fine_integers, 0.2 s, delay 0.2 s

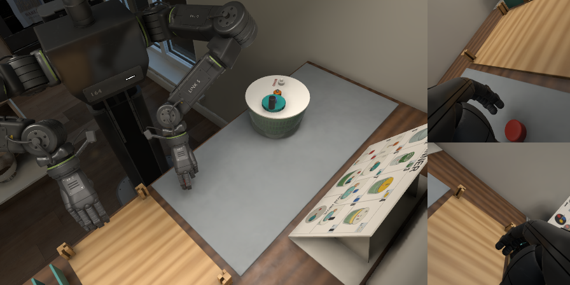R 514 -190 195, 0 0 -100, 100 0 0, 59, tips 13 3 105, 18 75 106, 3 75 105, -10 76 102, -24 78 91. L 459 39 48, 0 0 -100, -96 28 0, 50, tips 13 -8 105, 20 -71 106, 6 -71 105, -8 -34 55, -18 -33 50. Base. Camera 968 -89 804, -58 28 -77, 53 84 -10
51381,-18983,19451,-22217,-22195,11,5922,1265,341,10462,1765,7508,10555,341,7538,10528,-1043,7632,10222,-2366,7806,9066,45931,3930,4804,18871,-25106,-45,5014,1294,-785,10454,1960,-7062,10555,556,-7055,10511,-813,-3428,5525,-1802,-3266,5002,0,0,0

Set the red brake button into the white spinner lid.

51379,-18975,19444,-22219,-22192,13,5951,1274,346,10458,1763,7527,10554,339,7557,10529,-1049,7623,10223,-2364,7806,9077,45994,3980,4794,14018,-28116,-20,5052,1298,-770,10454,1957,-7105,10552,553,-7046,10513,-899,-3437,5464,-1769,-3273,4952,11,-1,-1
